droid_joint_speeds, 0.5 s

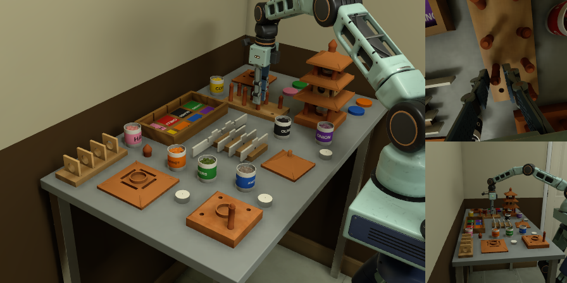R joints 30 58 -4 55 5 67 -37, 589 -347 66, 0 1 -100, 5 -100 -1, 26. Torso joints 399. Base. Camera -94 974 748, 47 -72 -51, -82 -56 4

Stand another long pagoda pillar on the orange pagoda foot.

[0.00, 0.00, 0.00, -0.01, 0.00, 0.01, 0.00, 0.93, 0.000, 0.000, 0.000, 0.000]
